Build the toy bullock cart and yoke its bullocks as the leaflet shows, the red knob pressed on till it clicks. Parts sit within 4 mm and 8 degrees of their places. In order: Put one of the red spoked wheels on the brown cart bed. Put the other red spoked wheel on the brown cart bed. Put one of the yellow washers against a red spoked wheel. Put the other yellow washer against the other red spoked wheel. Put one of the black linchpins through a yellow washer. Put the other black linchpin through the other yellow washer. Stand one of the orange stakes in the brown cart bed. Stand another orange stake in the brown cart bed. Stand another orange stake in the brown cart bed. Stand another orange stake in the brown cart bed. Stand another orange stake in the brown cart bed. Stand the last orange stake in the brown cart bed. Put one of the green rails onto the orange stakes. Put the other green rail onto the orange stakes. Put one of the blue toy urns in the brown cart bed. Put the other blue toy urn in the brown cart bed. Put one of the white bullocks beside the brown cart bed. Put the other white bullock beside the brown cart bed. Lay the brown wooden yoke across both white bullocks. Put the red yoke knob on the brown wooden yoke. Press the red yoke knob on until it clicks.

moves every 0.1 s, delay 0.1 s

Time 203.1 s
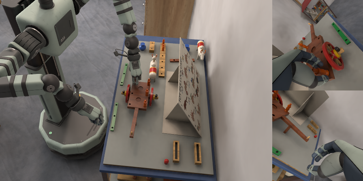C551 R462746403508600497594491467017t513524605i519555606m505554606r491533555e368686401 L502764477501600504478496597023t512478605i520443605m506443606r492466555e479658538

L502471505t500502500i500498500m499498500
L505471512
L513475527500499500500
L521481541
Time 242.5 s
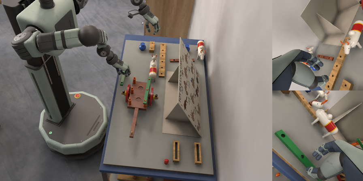C551 R488781504501600499599499483027t513519604i520559605m505559605r492534555e455683467 L529747555506600497413507548023t512478604i520443606m505443605r492466556e469644592

R499513499e503517494
R499512499e503517496
hold
R498502500
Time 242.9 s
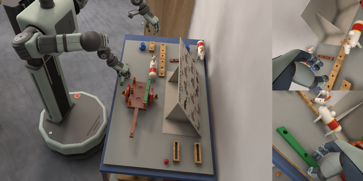C551 R489786503500600499599500483027t513519604i520559605m505559605r492534555e456689465 L529747555506600497413507548023t512478604i520443606m505443605r492466556e469644593

R498500500
Rt500503500i500497500m500496500
Rt500505500i500496500m500495500
Ri500496500m500495500
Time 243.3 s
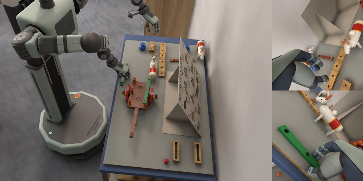C551 R488786503500600499599499483024t513520604i520558605m505558605r492534555e456689465 L529747555506600497413507548023t512478604i520443606m505443605r492466556e469644593

Rt500504500i500496500m500495500
Rt500504500i500496500m500495500
Rt500504500i500496500m500494500
Rt500504500i500495500m500494500
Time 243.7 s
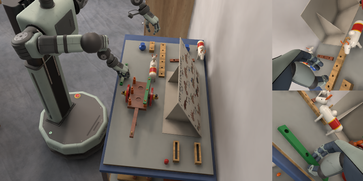C551 R489786503500600499599499483014t513525604i520553605m505552606r492534555e456689465 L529747555506600497413507548023t512478604i520443606m505443605r492466556e469644593

Rt500499500i500495500m500500499
Rt500503499i500499500m500498499
Rt501508498i499499499m500496498r500500499
Rr500500497
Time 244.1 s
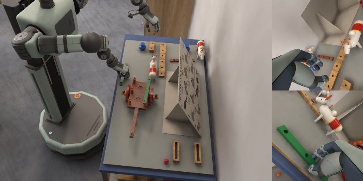C551 R489786503500600499599499483013t513524605i520550606m505550606r492534555e456689465 L529747555506600497413507548023t512478604i520443606m505443605r492466556e469644593

Ri499498499
hold
Rt500507498r500500498
hold
R499494498
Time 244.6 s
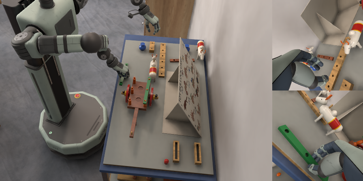C551 R488786503500600499599500483012t513526605i519551605m506550606r492534552e456689465 L529747555506600497413507548023t512478604i520443606m505443605r492466556e469644593

R500484496r500501498
R501472492
R502461487
R503453484
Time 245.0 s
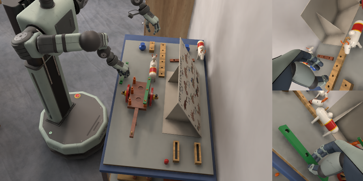C551 R489778501500600500599499483012t513526604i519551605m506550606r491535550e454681461 L529748555506600497413507548023t512478604i520443606m505443605r492466556e469644593

R504449482
R505450478e479468470
R506453473
R508462465
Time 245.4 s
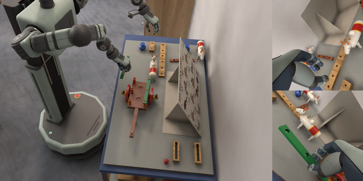C551 R491758493501600500599499483012t513526604i519551605m506550606r492535549e445667449 L529748555506600497413507548023t512478604i520443606m505443605r492466556e469644593

R510475456
R511487449
R512494446
R512498448
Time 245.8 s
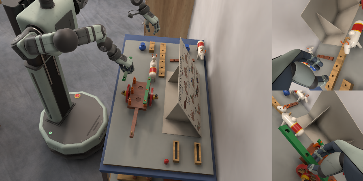C551 R495749474501600500599499483012t513526604i519551605m506550606r492535549e434664432 L529747555506600497413507548023t512478604i520443606m505443605r492466556e469644593

R512500450e481513467
R509504459e486514474
R505510473500501500500e494514484
R502511487e499510493
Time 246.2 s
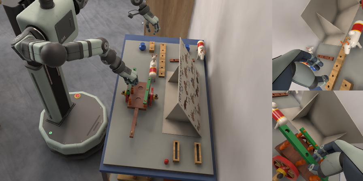C551 R500750455500600500599500483012t513526604i519551605m506550606r492535549e428669422 L529747555506600497413507548023t512478604i520443606m505443605r492466556e469644593

hold
hold
R499499500
hold
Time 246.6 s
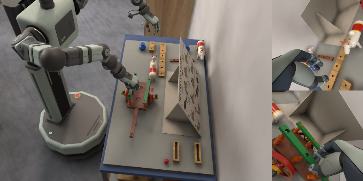C551 R500752454500600500598500482012t513526604i519551605m506550606r492535549e428670421 L529747555506600497413507548023t512478604i520443606m505443605r492466556e469644593

R499501500500499500500
R499502500500498500500
R499502500500497500500
R498502500500497499500
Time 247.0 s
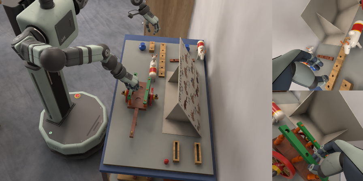C551 R500753453500600500599500484012t513526604i519551605m506550606r492535549e428671421 L529747555506600497413507548023t512478604i520443606m505443605r492466556e469644593

R498503500500497499500
R498505500
R499507500
R499509500
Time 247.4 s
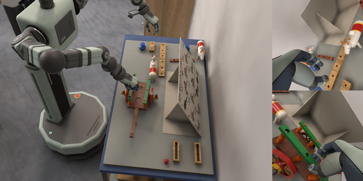C551 R500755454501600499599499487012t513526604i519551605m506550606r492535549e428672420 L529747555506600497413507548023t512478604i520443606m505443605r492466556e469644593

R499507500
R499504500
hold
hold
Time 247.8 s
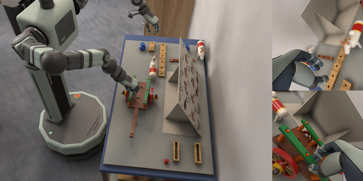C551 R500757454501600499599499487012t513526604i519551605m506550606r492535549e429674420 L529747555506600497413507548023t512478604i520443606m505443605r492466556e469644593

hold
Rt500503499i500499499m500498499
Rt499500500i500499500m500499500
Rt500499500i500501500m500501500
hold
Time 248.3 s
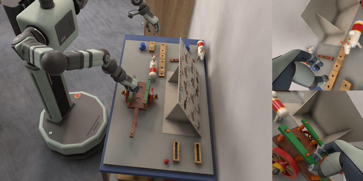C551 R500757454501600499599499487014t513524605i520551605m506551606r492535549e429674420 L529747555506600497413507548023t512478604i520443606m505443605r492466556e469644593

Rt500499500i500502500m500502500
Ri500502500
Rt500495500i500505500m500505500
Rt500496500m500506500r500499503
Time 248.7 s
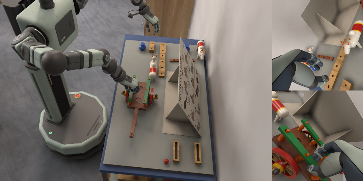C551 R500757454501600499599499487018t513523605i520554605m506553606r492535549e429674420 L529747555506600497413507548023t512478604i520443606m505443605r492466556e469644593

Rt500498500m500505499r500499504
Rr500499505
hold
Rr500500502
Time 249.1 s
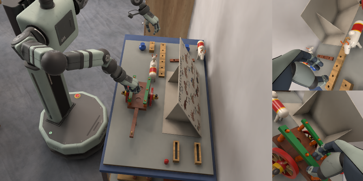C551 R500757454501600499599499487024t513521605i520557605m506558605r492534555e429674420 L529747555506600497413507548023t512478604i520443606m505443605r492466556e469644593

hold
hold
R497489497 L494508503500504501500
R493480492500501500500 L488518506501509502500t500501500i500498500m500498500
R484476481500503499500 L482529510502514503500t500505500i500495500m500495500
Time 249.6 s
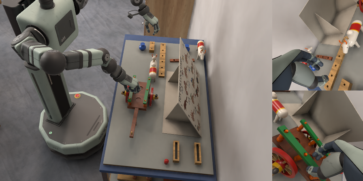C551 R499754452501600499599499487024t513521605i520557605m506558605r492534555e426671419 L527751556504600497416505553023t512478604i520443606m505443605r492466556e470647595

R475479469500504498500 L479534512502517503500t500508500i500492500m500492500
R469484458500505498500 L478537512502519503500m500494500
R466489454500505498500e451506471 L479535511502518503500
R465494453499505498500e450513473 L484531508502513502500
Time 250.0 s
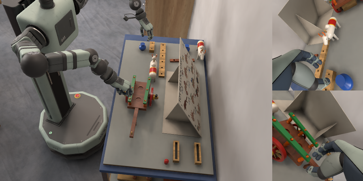C551 R488747437504600499598496481024t513521605i520557605m506558605r492534555e408670409 L518766561499600499432500573038t512486604i520435606m505436605r492466556e476656602

R465498453499506498500e448517476 L490525505501507501500
R465499454499506499500e449520481 L495514502501503500500
R465499454500506499500 L498505500500501500500
R466499456500505498500
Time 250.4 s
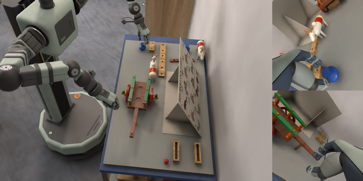C551 R473746418506600498596494473024t513521605i520557605m506558605r492534555e386678401 L516773563498600500437499577038t512486604i520435606m505435605r492466556e480662603

R468500458499505498500 L499499500
R475500467499504499500
R482500477500503500500
R491499488
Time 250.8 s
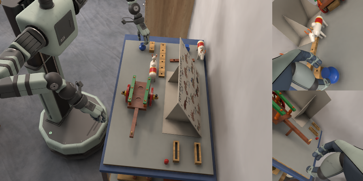C551 R462746404508600497594491467024t513521605i520557605m506558605r492534555e369689400 L516772563498600500437499577038t512486604i520435606m505435605r492466556e480662603

hold
R499499500499500500500
hold
R499499501
